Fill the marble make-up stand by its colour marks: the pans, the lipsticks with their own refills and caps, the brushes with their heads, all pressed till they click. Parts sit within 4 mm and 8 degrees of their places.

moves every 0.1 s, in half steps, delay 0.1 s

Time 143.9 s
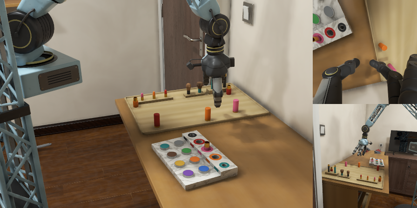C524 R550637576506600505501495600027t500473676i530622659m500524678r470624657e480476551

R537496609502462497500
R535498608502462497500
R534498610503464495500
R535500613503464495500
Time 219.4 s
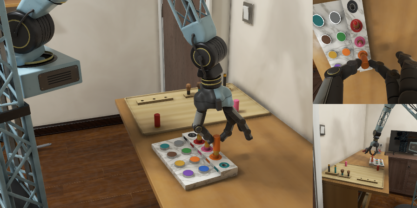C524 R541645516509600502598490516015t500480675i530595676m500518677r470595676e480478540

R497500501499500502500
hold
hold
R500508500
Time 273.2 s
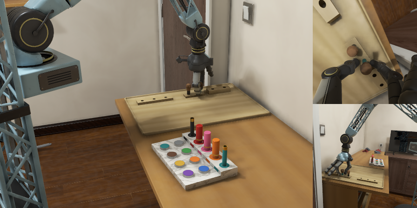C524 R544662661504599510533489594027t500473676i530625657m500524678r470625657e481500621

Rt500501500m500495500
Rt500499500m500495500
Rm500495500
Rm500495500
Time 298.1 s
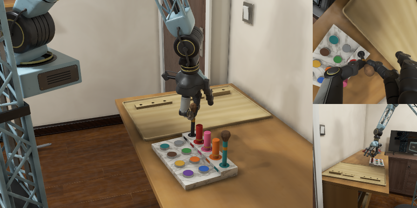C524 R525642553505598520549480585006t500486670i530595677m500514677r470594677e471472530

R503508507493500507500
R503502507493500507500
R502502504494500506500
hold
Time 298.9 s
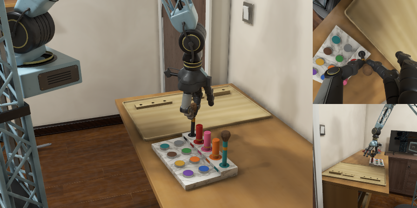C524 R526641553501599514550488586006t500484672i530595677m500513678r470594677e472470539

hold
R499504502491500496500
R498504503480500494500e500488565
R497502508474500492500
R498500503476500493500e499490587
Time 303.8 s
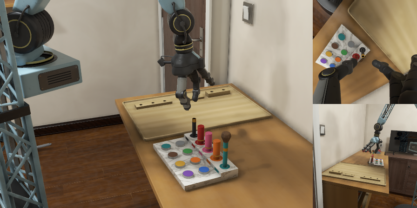C524 R524629554511599501549493587042t500467676i530624657m500531678r470625657e460459551

hold
hold
R500500500
hold
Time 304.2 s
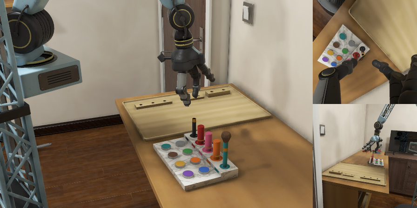C524 R524626554511599501549493587042t500467676i530624657m500531678r470625657e457458551

hold
hold
R501502503502504501500t500498500m500502500
R501502506501508503500t500494500m500506500
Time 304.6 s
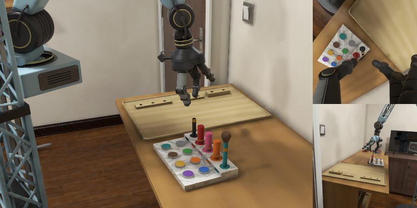C524 R524626554511599501549493587042t500466676i530624657m500531678r470625657e457458551

R502508508501514503500t500491500m500509500
R501512513498520503500t500489500m500511500
R502520516499530504500t500488500m500511500
R505526521498536506500t500489500m500510500
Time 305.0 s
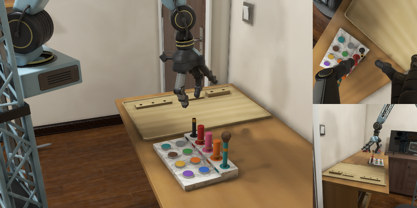C524 R524628556509600500559495581061t500457676i530624657m500541678r470625657e459459553

R504534522500538507500
R505540525500540507500t500496500
R503546524501540506500
R504552522501540506500
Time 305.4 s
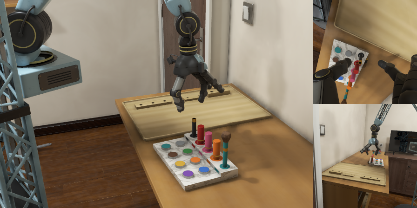C524 R525635561504600498579498561077t500449676i530624657m500549678r470625657e466463562

R503566521503540507500
R503580521503538507500
R503588517502530504500
R502584511502522501500
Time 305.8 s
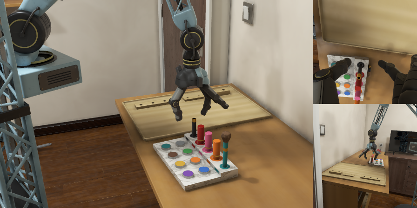C524 R526649565498600499593502537077t500449676i530624657m500549678r470625657e478473568

R501566506
R499546502500504500500
R499526502
R499514502
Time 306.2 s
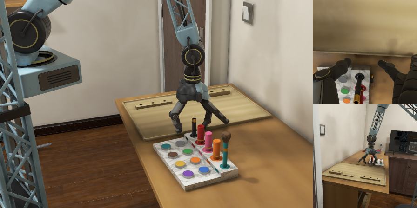C524 R526662566498600499595502530077t500449676i530624657m500549678r470625657e488483569

R500514500
R500520500
R500518500
R501510503
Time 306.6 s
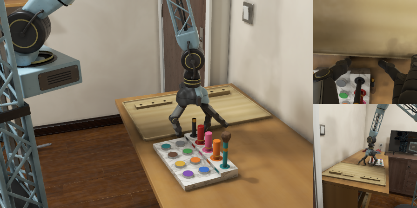C524 R526665566498600500595502530077t500449676i530624657m500549678r470625657e490486569

R498502511
R495502521500502500500
R494502527
R493500529500502500500
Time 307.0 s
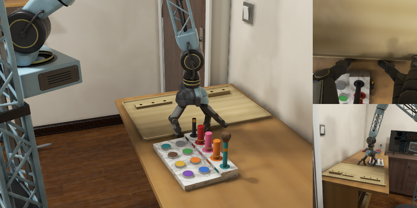C524 R526666568498600499596502529078t500448676i530624657m500549678r470625657e491487570

R493500532500504500500
R494502530
R494502530502504501500
R494500530502504501500
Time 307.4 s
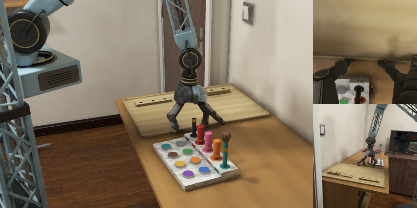C524 R524666574498600499596502528079t500447676i530624657m500549678r470625657e490487575

R493500532t500502500m500501501
R494500530500504500500
R495502521
R499500509t500503500
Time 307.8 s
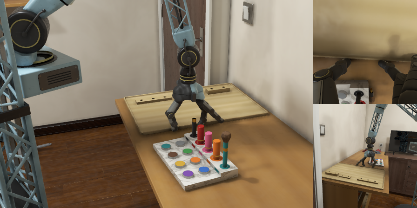C524 R523666579498600500597502526079t500447676i530624657m500550678r470625657e489487578

R500496500
R502488497
R502476494
R501468496t500500501m500499499
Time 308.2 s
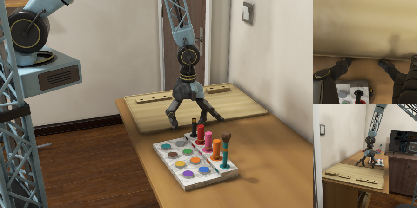C524 R523664579498600500597502526078t500449676i530624657m500550679r470625657e488486579

R499464497t500499500
R501466498
R499478497
hold
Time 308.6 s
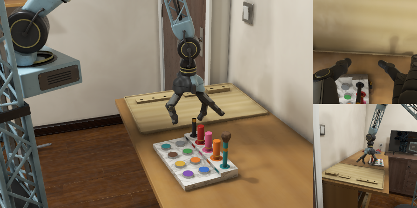C524 R523658578498600500597502526077t500449676i530624657m500549678r470625657e484481578

hold
hold
R500490500
R500480500500498500500
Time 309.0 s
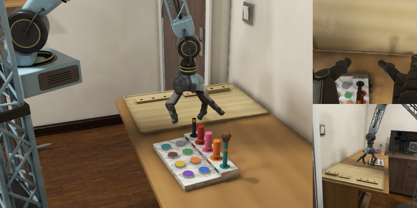C524 R523657578498600500597502526077t500448676i530624657m500549678r470625657e483480578

R504462498502492501500
R504448493502486501500
R509442487504476501500
R511448483506468502500
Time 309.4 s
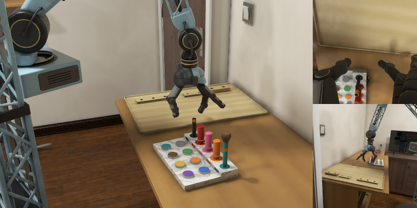C524 R524649577498600501595502532077t500448676i530624657m500549678r470625657e479475576

R515458481506464502500
R515466481506462502500
R512474482507462504500
R513480480507462504500
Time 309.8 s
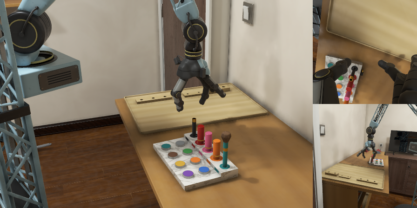C524 R527640574496600504583501556077t500448676i530624657m500549678r470625657e475470566

R516484480507462504500
R515488481505462503500
R514490483504462505500
R514494483506462506500
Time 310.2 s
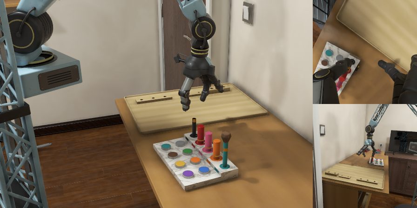C524 R530637570492599507565500576077t500448676i530624657m500549678r470625657e475470557

R515496481506462506500
R515500481504462505500
R516502484504462505500
R514504483503462507500
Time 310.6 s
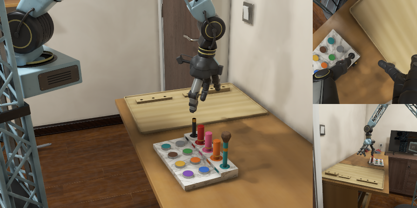C524 R533637566486599507541500591077t500448676i530624657m500549678r470625657e477473550

R515506481503462507500
R514508483503462507500
R516510484503462507500
R514514483501462506500
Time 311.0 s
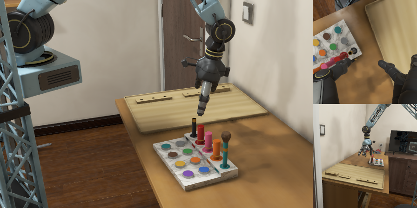C524 R535638563479598504515499599077t500448676i530624657m500549678r470625657e481477546

R514520483500462507500
R513524485500460507500
R515532486500462507500
R514538483498462506500
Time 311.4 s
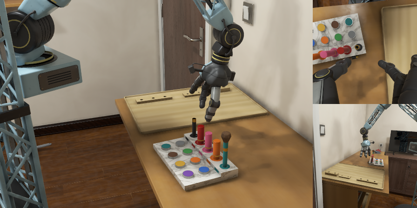C524 R538642559474597498487498599077t500448676i530624657m500549678r470625657e486483543

R512548486499468504500
R509554490498474503500
R506550492499484502500
R502540497499490502500
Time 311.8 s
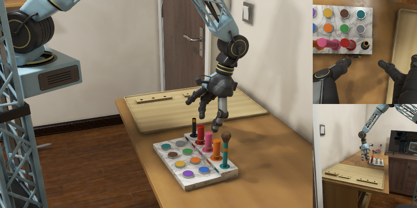C524 R541652556472596492466498594077t500448676i530624657m500549678r470625657e493492543

R499522497
R500512500
hold
hold
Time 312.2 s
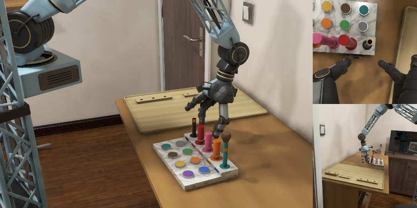C524 R541656556471595491463498593077t500448676i530624657m500549678r470625657e496496544

hold
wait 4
R507498478499500497500
R515498460
R517504449
